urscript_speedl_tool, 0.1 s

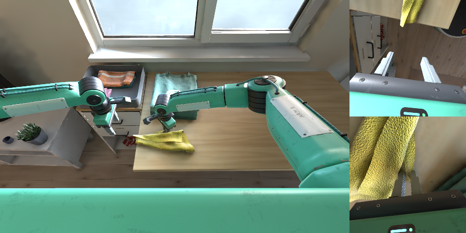R -45 693 409, 0 100 0, -62 0 78, 13. L -261 543 338, -1 100 1, 1 1 -100, 61. Base. Head 0 54. Camera 1459, 0 81 58, 100 0 0

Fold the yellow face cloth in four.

speedl(in_tool([0.000, 0.000, 0.000, 0.00, 0.00, 0.00]), a=5) # right
rq_move(227) # right
speedl(in_tool([0.000, 0.000, 0.000, 0.00, 0.00, 0.00]), a=5) # left
rq_move(114) # left
set_base([0.000, 0.000, 0.00])
set_head([0.00, 0.00])
